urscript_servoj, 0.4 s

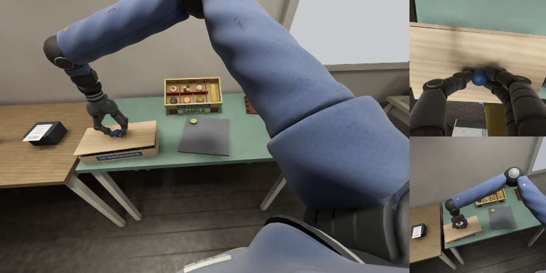R joints 111 5 -116 87 -69 23 -84, 781 114 108, -4 -2 -100, -24 -97 3, 20, tips 0 -22 176, 15 21 178, -15 21 178. Torso joints 635. Base. Camera 131 -36 632, 63 -29 -72, -42 -91 0
servoj([1.9296, 0.0827, -2.0183, 1.5206, -1.2001, 0.4065, -1.4726])
rq_move(221)
set_thumb([0.000, -0.022, 0.176])
set_index([0.015, 0.021, 0.178])
set_middle([-0.015, 0.021, 0.178])
set_torso([0.635])
set_base([0.000, 0.000, 0.0000])

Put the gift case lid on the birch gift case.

servoj([1.9131, 0.0778, -2.0313, 1.4866, -1.1986, 0.4189, -1.4964])
rq_move(247)
set_thumb([0.000, 0.002, 0.165])
set_index([0.015, 0.002, 0.171])
set_middle([-0.015, 0.002, 0.171])
set_base([0.000, 0.000, -0.0001])
